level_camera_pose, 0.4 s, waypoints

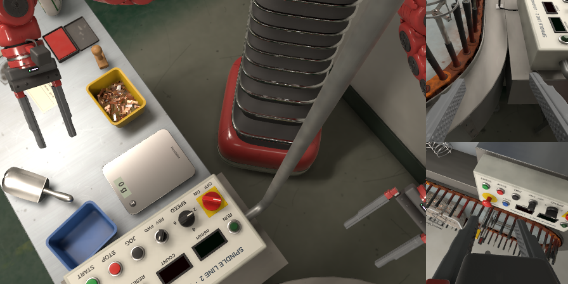R -289 741 277, 21 64 -74, 80 31 51, 46. L 299 843 95, -69 56 -46, -60 -10 79, 80. Camera 1169, 0 94 34, 100 0 0
R428685319521564426580531551046 L575711274431556454440490579080

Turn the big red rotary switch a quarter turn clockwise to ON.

R438696305508558419528576558046 L575711274431556454440490580080
